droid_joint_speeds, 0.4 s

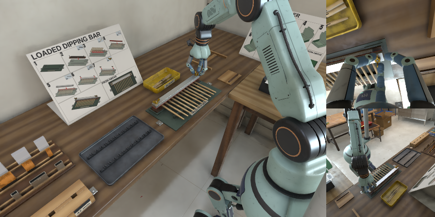R joints 38 32 84 8 55 101, 428 -349 61, 0 0 -100, -81 -59 0, 22, tips 0 -19 146, 17 9 147, -16 9 147. Torso joints 162. Base. Camera 85 504 634, 39 -62 -68, -84 -55 2

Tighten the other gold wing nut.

[0.01, -0.01, 0.03, 0.00, -0.01, 1.30, 0.85, 0.000, 0.000, 0.000, 0.000, 0.000, 0.000, -0.002, -0.001, -0.002, 0.000, 0.000, 0.000, 0.000]
